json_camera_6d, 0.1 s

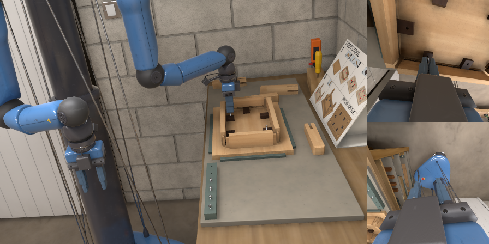R -243 173 1049, 14 89 44, -99 17 -3, 40. L 190 -54 1547, 13 89 43, -8 44 -89, 8. Base. Camera 753, -13 -89 -44
{"right": {"position": [-0.243, 0.173, 1.049], "rotation": [0.101, 0.429, -0.897, -0.986, 0.166, -0.032], "gripper": 0.040}, "left": {"position": [0.190, -0.054, 1.547], "rotation": [0.988, -0.083, -0.129, -0.080, 0.440, -0.894], "gripper": 0.008}, "base": [0.000, 0.000, 0.000]}

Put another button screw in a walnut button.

{"right": {"position": [-0.243, 0.173, 1.049], "rotation": [0.101, 0.429, -0.897, -0.986, 0.166, -0.031], "gripper": 0.040}, "left": {"position": [0.191, -0.049, 1.550], "rotation": [0.988, -0.083, -0.130, -0.080, 0.441, -0.894], "gripper": 0.000}, "base": [0.000, 0.000, 0.000]}
